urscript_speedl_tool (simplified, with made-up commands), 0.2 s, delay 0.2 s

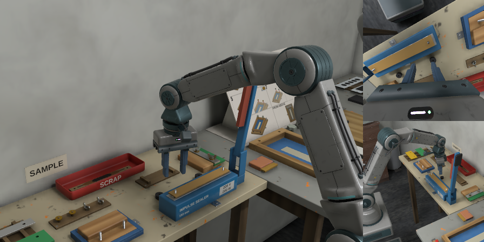R -1 629 1102, 0 100 1, -92 0 -38, 40. Camera 727, 1 40 92, 100 -3 0

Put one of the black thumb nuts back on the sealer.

speedl(in_tool([-0.044, 0.039, 0.084, -0.02, -0.01, -1.78]), a=5)
rq_move(163)
